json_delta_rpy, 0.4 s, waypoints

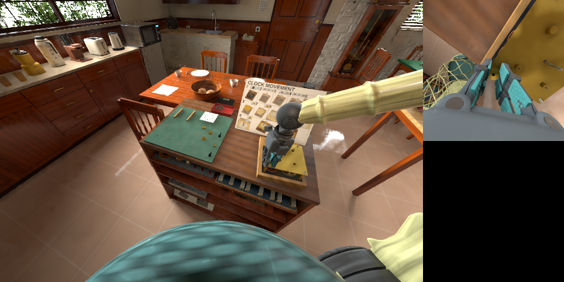R 465 -300 113, -1 1 -100, -9 -100 -1, 20. Base. Camera 130 -10 608, 70 -8 -71, -11 -99 0

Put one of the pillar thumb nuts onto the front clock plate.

{"arm": {"position": {"x": -0.4, "y": -0.3, "z": -5.4}, "rotation": {"roll": 0.0, "pitch": -0.1, "yaw": 0.0}, "grip": 0.10}}
